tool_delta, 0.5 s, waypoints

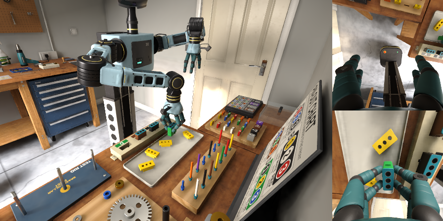R 37 424 664, 1 100 0, -85 1 52, 16, tips 19 -15 130, 19 17 131, -19 17 130, -19 -16 130. L 152 221 963, 0 100 0, -48 0 -88, 112, tips 19 66 131, 19 -66 131, -19 -66 131, -19 66 131. Base. Camera 482, 1 46 89, 100 -2 0

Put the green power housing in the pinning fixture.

R612564449500500509485t500513495i500480491m500482493r500517493 L499500500500500500500 B500500500
